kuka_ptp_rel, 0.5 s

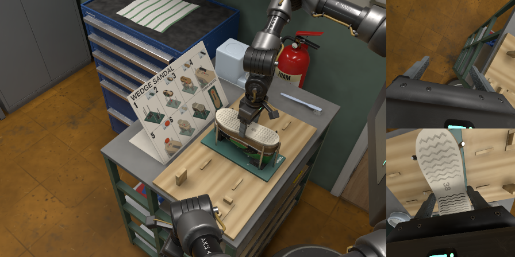R joints 100 27 -128 115 -56 -8 -165, 458 -221 167, 4 -1 -100, 36 93 1, 75. L joints 87 41 -109 103 -56 -26 -39, 580 271 167, 39 -4 -92, -11 -99 0, 98. Torso joints 879. Base. Camera 390 642 1096, 20 -64 -74, -96 -30 0

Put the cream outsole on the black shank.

R: PTP_REL {A1 -1.17, A2 -0.14, A3 -0.23, A4 -1.08, A5 0.51, A6 -0.59, A7 -0.83}
R: GRIP(65.3)
L: PTP_REL {A1 -0.02, A2 -0.10, A3 0.00, A4 -0.20, A5 0.01, A6 0.10, A7 -0.07}
